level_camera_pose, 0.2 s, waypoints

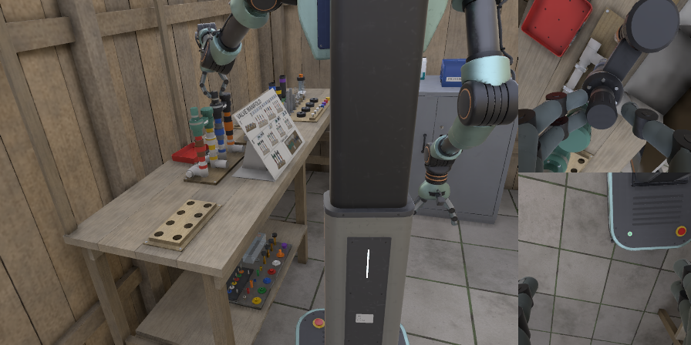R 491 701 1002, 0 100 0, -99 0 11, 126, tips 0 -75 146, 12 74 147, -12 74 147. L -211 358 1524, 0 100 0, 99 0 13, 32, tips 0 25 146, 12 -24 146, -12 -24 147. Base. Camera 1451, -3 43 90, 100 8 0
R623675501500600500401500511126t500500500i500500500m500500500 L447590631500600500599500513032t500500500i500500500m500500500 B500500500

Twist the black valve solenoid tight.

L447589631500600500582500557031t500499500
